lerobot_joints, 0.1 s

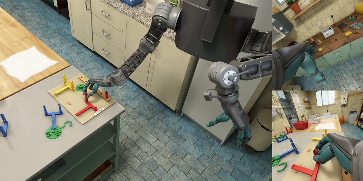R joints -29 16 13 115 -36 -66 129, 368 -536 78, 63 -27 -73, -30 -95 10, 11, tips 17 32 124, 23 60 125, 6 57 125, -10 43 55. L joints 129 24 -122 85 97 -98 127, 590 191 468, 5 -9 -99, -24 -97 7, 96, tips 15 12 123, 21 -106 124, 4 -106 125, -13 -107 122. Torso joints 510. Base. Camera 1172 71 1149, -65 -25 -72, -43 90 8
{"right_j1.pos": -28.9, "right_j2.pos": 15.8, "right_j3.pos": 12.9, "right_j4.pos": 114.9, "right_j5.pos": -36.1, "right_j6.pos": -66.4, "right_j7.pos": 129.1, "right_grip.pos": 12, "right_thumb_x.pos": 16.5, "right_thumb_y.pos": 32.4, "right_thumb_z.pos": 124.0, "right_index_x.pos": 23.4, "right_index_y.pos": 59.6, "right_index_z.pos": 124.9, "right_middle_x.pos": 6.4, "right_middle_y.pos": 57.3, "right_middle_z.pos": 125.2, "right_ring_x.pos": -9.9, "right_ring_y.pos": 43.1, "right_ring_z.pos": 55.3, "left_j1.pos": 128.5, "left_j2.pos": 24.0, "left_j3.pos": -121.6, "left_j4.pos": 85.3, "left_j5.pos": 97.1, "left_j6.pos": -97.9, "left_j7.pos": 126.5, "left_grip.pos": 100, "left_thumb_x.pos": 15.0, "left_thumb_y.pos": 12.0, "left_thumb_z.pos": 123.1, "left_index_x.pos": 21.1, "left_index_y.pos": -105.7, "left_index_z.pos": 124.2, "left_middle_x.pos": 4.0, "left_middle_y.pos": -106.2, "left_middle_z.pos": 125.3, "left_ring_x.pos": -12.6, "left_ring_y.pos": -106.9, "left_ring_z.pos": 121.6, "t1.pos": 509.9, "forward.pos": 0.0, "left.pos": 0.0, "turn_left.pos": 0.0}

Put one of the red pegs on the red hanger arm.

{"right_j1.pos": -27.9, "right_j2.pos": 16.2, "right_j3.pos": 12.6, "right_j4.pos": 115.0, "right_j5.pos": -35.9, "right_j6.pos": -68.2, "right_j7.pos": 128.1, "right_grip.pos": 31, "right_thumb_x.pos": 16.1, "right_thumb_y.pos": 23.8, "right_thumb_z.pos": 124.1, "right_index_x.pos": 23.5, "right_index_y.pos": 68.5, "right_index_z.pos": 125.1, "right_middle_x.pos": 6.5, "right_middle_y.pos": 69.0, "right_middle_z.pos": 125.5, "right_ring_x.pos": -9.9, "right_ring_y.pos": 42.0, "right_ring_z.pos": 61.0, "left_j1.pos": 128.5, "left_j2.pos": 24.0, "left_j3.pos": -121.6, "left_j4.pos": 85.3, "left_j5.pos": 97.1, "left_j6.pos": -97.9, "left_j7.pos": 126.6, "left_grip.pos": 100, "left_thumb_x.pos": 15.0, "left_thumb_y.pos": 12.0, "left_thumb_z.pos": 123.1, "left_index_x.pos": 21.1, "left_index_y.pos": -105.7, "left_index_z.pos": 124.2, "left_middle_x.pos": 4.0, "left_middle_y.pos": -106.2, "left_middle_z.pos": 125.3, "left_ring_x.pos": -12.6, "left_ring_y.pos": -106.9, "left_ring_z.pos": 121.5, "t1.pos": 510.6, "forward.pos": 0.0, "left.pos": 0.0, "turn_left.pos": 0.0}
